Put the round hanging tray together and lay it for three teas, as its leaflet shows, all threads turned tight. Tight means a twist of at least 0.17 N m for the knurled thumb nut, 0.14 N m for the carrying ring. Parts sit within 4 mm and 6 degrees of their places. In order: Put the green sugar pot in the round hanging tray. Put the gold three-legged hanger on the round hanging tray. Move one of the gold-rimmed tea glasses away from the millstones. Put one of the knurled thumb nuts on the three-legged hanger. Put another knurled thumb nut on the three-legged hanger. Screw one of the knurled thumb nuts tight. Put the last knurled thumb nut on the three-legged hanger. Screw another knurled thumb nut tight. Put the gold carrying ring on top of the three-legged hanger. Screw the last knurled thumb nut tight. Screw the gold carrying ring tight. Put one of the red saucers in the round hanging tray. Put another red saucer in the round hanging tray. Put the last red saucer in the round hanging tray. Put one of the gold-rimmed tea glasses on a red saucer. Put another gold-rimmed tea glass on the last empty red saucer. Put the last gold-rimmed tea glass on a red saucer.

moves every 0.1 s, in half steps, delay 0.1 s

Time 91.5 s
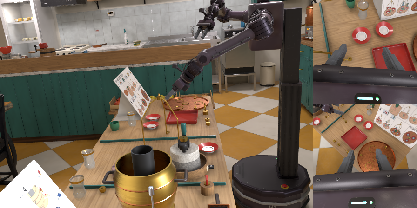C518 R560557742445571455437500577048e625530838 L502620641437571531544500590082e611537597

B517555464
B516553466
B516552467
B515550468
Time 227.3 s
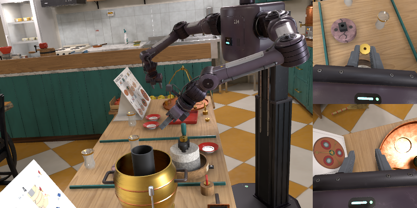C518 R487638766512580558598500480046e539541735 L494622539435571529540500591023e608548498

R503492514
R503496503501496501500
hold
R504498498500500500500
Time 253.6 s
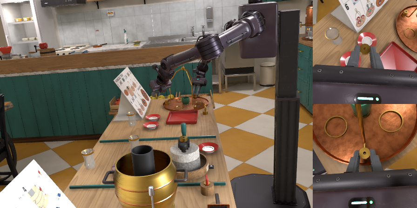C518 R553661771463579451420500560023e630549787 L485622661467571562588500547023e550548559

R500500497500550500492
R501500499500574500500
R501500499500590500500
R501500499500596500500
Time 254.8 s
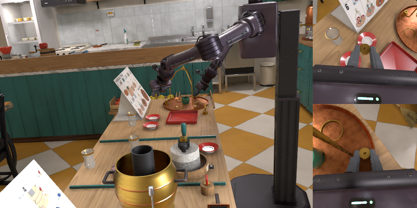C518 R553661771451579537560500580029e636556785 L485622661467571562588500547023e550548559

R503498500
hold
hold
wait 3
R500498500500476500500
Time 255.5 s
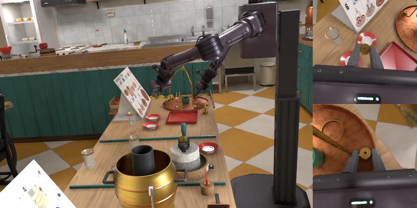C518 R553661771451579536559500580029e636556785 L485622661467571562588500547023e550548559

R500500500500448500500
R501500499500424500500
R503498497500408500500
R503498497499402501500
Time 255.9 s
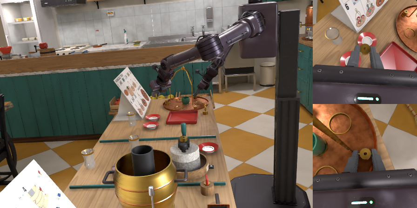C518 R552661771442579518528500596029e640551787 L485622661467571562588500547023e550548559

R503498497499402501500
R503498497500402500500
R501498496500404500500
R503498497499418499500e438508497
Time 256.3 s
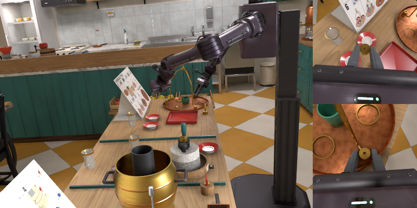C518 R553661771445579474456499590029e641548787 L486622661467571562588500547023e550548559

R503496497499436499487
R501494499500464500500
hold
hold
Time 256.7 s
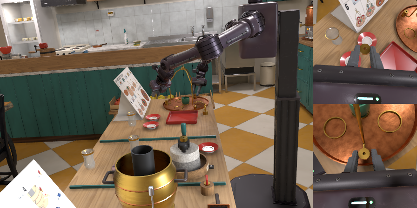C518 R552661771463579451420500560029e630549787 L485622661467571562588500547023e550548559

hold
hold
R501498499500504500500
R501498499500524500492
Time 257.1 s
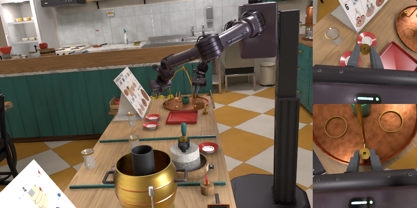C518 R553661771463579451420500560023e630549787 L485622661467571562588500547023e550548558

R501500499500550500500
R501500499500574500500
R501500499500590500500
R501500499500596500500
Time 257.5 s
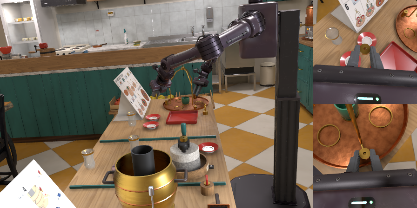C518 R553661771449579466445500584023e639548787 L486622661467571562588500547023e550548559

R501500499500598500500
R501500499500598500500e484520496
R500500497499594501500
R500500497499580501500
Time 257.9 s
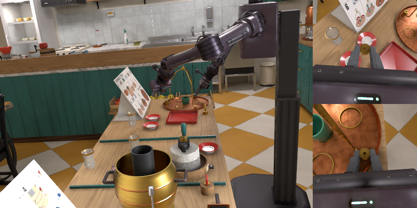C518 R553661771439579511516499599023e642550787 L485622661467571562588500547023e550548559

R500498497499562501510
R500498497499536501507
hold
hold
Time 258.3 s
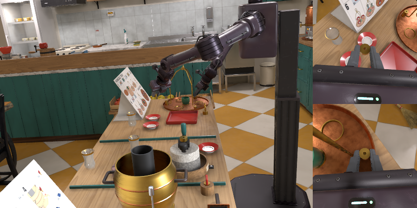C518 R553661771451579537559499581022e637556785 L485622661467571562588500547023e550548559

hold
hold
R500500500500496500500
R501500499500474500500
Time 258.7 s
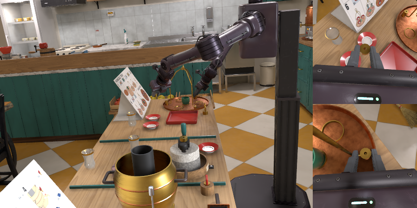C518 R553661771450579537559500580029e636556785 L485622661467571562588500547023e550548559

R503498500500450500500
R501498499500426500500
R503500497500410500500
R503498497500404500500
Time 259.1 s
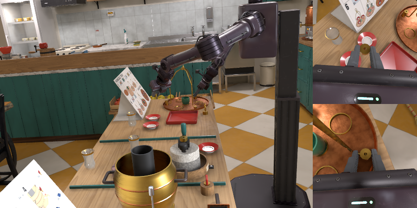C518 R552661771441579518528500596029e641551787 L485622661467571562588500547023e550548559

R503498497500402500500
R501498499500400500500
R501498496499404499500e445504501
R503496497499418499500
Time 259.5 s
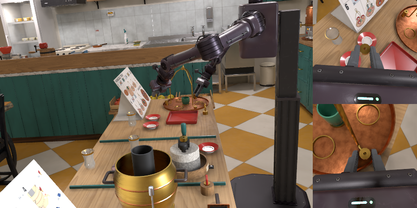C518 R553662771445579474456499590029e641548787 L486622661467571562588500547023e550548559

R501494499500438500487
R503498497499466499500
R500498497499488499500
R501498499500498500500
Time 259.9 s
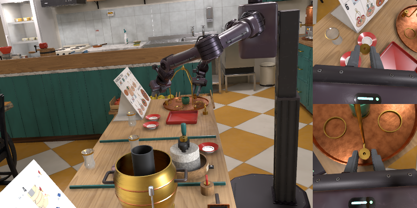C518 R553661770463579451420500560023e630549787 L485622661467571562588500547023e550549559

R501498499500504500500
R501498499500526500500
R501500499500550500490
R501500499500572500500
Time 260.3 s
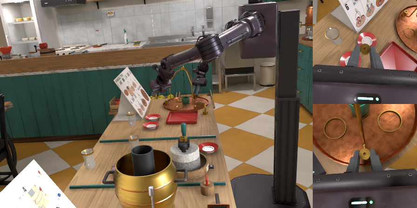C518 R553661770460579454425500566023e632549787 L485622661467571562588500547023e550548558

R501500499500590500500
R501500499500598500500
R501500499500598500500
R501500499500598500500
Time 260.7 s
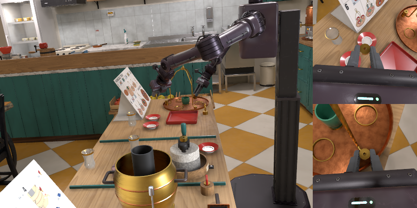C518 R552661771440579487479500598022e643548787 L486622661467571562588500547023e550549559

R501500499500594500500
R500498497500580500500e460530493
R500498497499562501510
R500498497499536501507
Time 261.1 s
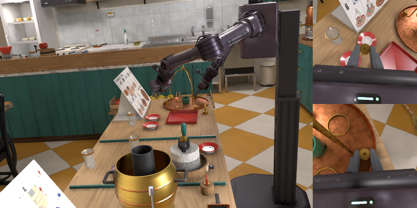C518 R553661771446579529546499589022e639553786 L485622661467571562588500547023e550548559

hold
hold
hold
hold
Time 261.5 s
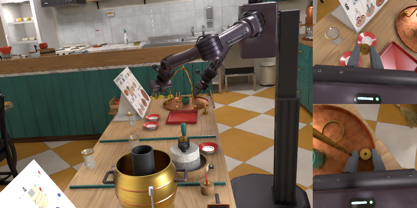C518 R552661771451579537560500580029e636556785 L485622661467571562588500547023e550548559

hold
hold
hold
R501498499500476500500
R504500498500448500500
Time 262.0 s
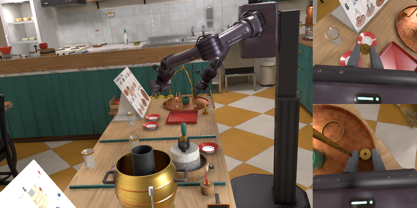C518 R552661771450579535557500582029e636556785 L485622661467571562588500547023e550548559

R503500500500424500500
R501498499500410500500
R503498497500402500500
R504498496500400500500
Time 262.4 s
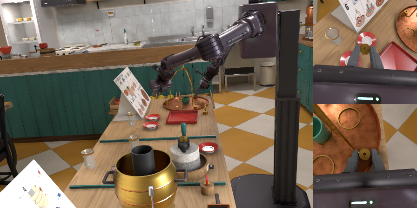C518 R553661771439579502502499600029e642549787 L486622661467571562588500547023e550548559

R504498496500400500500
R501498496497404500500
R503496497499418499500
R503496497499438499487e436506495
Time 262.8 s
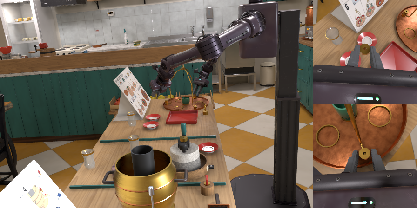C518 R553662771453579460435500576029e638549787 L485622661467571562588500547023e550548559

R500496497500466500500
R500496497500488500500
hold
R504498498500504500500
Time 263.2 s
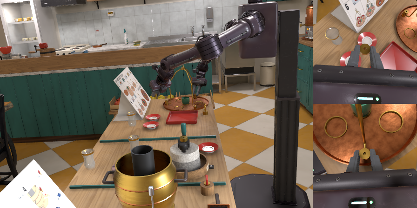C518 R553661771463579451420500559023e630549787 L485622661467571562588500547023e550548559

R503498497500526500500
R503500497500550500490
R501500499500572500500
R501500499500590500500
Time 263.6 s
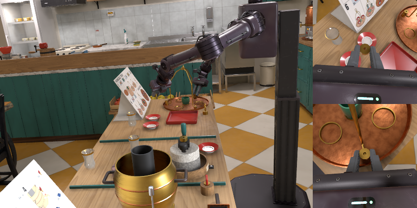C518 R553661771452579462438500578022e636549787 L486622661467571562588500547023e550548559

R501500499500598500500
R501500499500598500500
R500500500500598500500
R500500500500596500500e467530494
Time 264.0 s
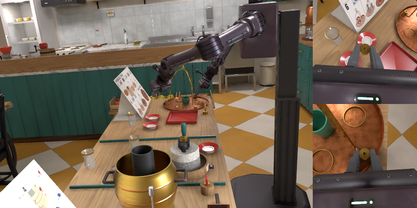C518 R553661771439579505507499600022e643549787 L486622661467571562588500547023e550548559

R501500499499582501500
R500498497499562501510
R500498497499534501507
hold
